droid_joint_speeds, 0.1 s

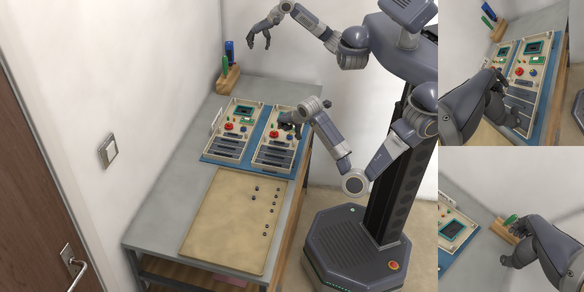R joints 107 74 -51 92 68 -90 4, 307 -619 278, 1 0 -100, 84 -54 1, 56, tips 15 11 124, 21 82 126, 4 82 125, -13 83 122, -27 85 109. L joints -5 45 -49 98 48 -88 -11, 360 -136 142, 0 0 -100, -14 99 0, 32, tips 16 -14 108, 16 -79 109, 7 -43 74, -10 -40 66, -22 -39 60. Torso joints 590. Base. Camera 980 1013 1228, -20 -72 -66, -95 31 -5

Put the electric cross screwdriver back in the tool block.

[0.03, -0.16, 0.17, 0.18, 0.07, -0.14, -0.27, 0.42, 0.000, 0.000, 0.000, 0.000, 0.000, 0.000, 0.000, 0.000, 0.000, 0.000, 0.000, 0.000, 0.000, 0.000, 0.000, 0.00, 0.00, 0.00, 0.00, 0.00, 0.00, 0.00, 0.67, 0.000, 0.000, 0.000, 0.000, 0.000, 0.000, 0.000, 0.000, 0.000, 0.000, 0.000, 0.000, 0.000, 0.000, 0.000, -0.002, 0.000, 0.000, 0.00]
